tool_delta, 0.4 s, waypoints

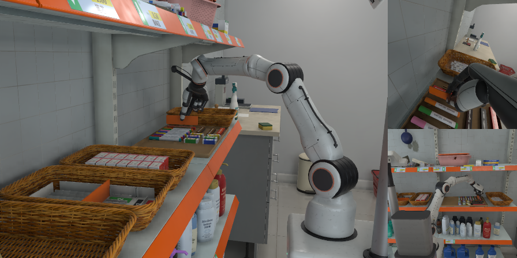R -45 286 1762, -34 94 7, 20 0 98, 0, tips 21 58 176, 33 77 178, 9 77 178, -14 60 80, -31 60 73. Base. Camera 357, 0 19 98, 100 -1 0

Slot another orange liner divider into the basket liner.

R497358479503498474500t501513495i498492497m499492496r500500500l501500500 B500500500
